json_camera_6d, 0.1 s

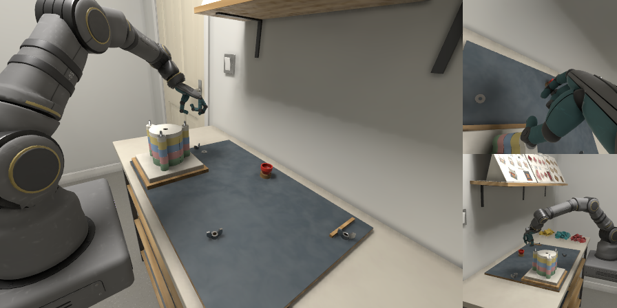R -140 -143 760, -6 91 42, 100 6 1, 22, tips 14 15 91, 14 63 92, 6 37 62. Base. Camera 409, 5 -89 -45
{"arm": {"position": [-0.140, -0.143, 0.760], "rotation": [0.019, -0.417, 0.909, 0.998, 0.064, 0.008], "gripper": 0.022, "thumb": [0.014, 0.015, 0.091], "index": [0.014, 0.063, 0.092], "middle": [0.006, 0.037, 0.062]}, "base": [0.000, 0.000, 0.000]}

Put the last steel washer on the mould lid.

{"arm": {"position": [-0.123, -0.106, 0.820], "rotation": [-0.096, -0.410, 0.907, 0.994, 0.004, 0.107], "gripper": 0.022, "thumb": [0.014, 0.015, 0.091], "index": [0.014, 0.063, 0.092], "middle": [0.006, 0.037, 0.063]}, "base": [0.000, 0.000, 0.000]}
